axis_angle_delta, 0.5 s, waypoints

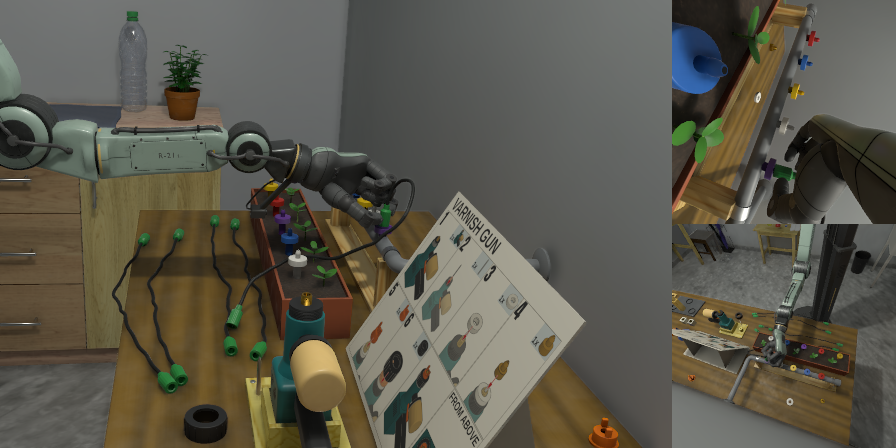R 502 627 150, 86 31 -41, -32 95 4, 16, tips 22 31 129, 23 81 130, 8 52 89, -14 48 79. Base. Camera 1332 -272 564, -69 64 -33, 66 74 7

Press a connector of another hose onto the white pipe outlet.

position: -5.6 -1.7 7.0; rotation: 0.07 0.90 -0.43 4.8; gripper: 1.6; thumb: 0.0 0.0 0.0; index: 0.0 0.0 0.0; middle: 0.0 0.0 0.0; ring: 0.0 0.0 0.0
base: 0.0 0.0 0.0
